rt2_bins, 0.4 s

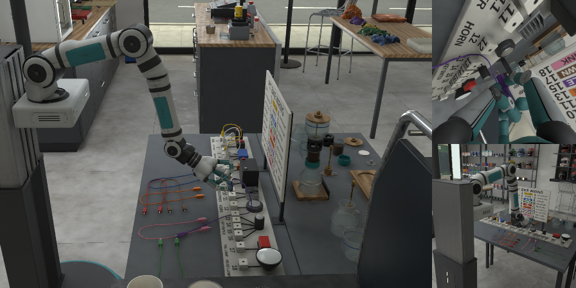R 722 -133 117, 81 -21 -55, 53 -14 84, 38, tips 0 28 100, 12 -2 143, 16 21 108, -16 21 108, -12 -2 143. Base. Camera 561 -1636 1022, 6 90 -44, 100 -6 2

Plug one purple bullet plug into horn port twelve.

0 130 128 126 128 128 128 193 128 128 128 128 128 128 128 128 128 128 128 128 128 128 128 128 128 128
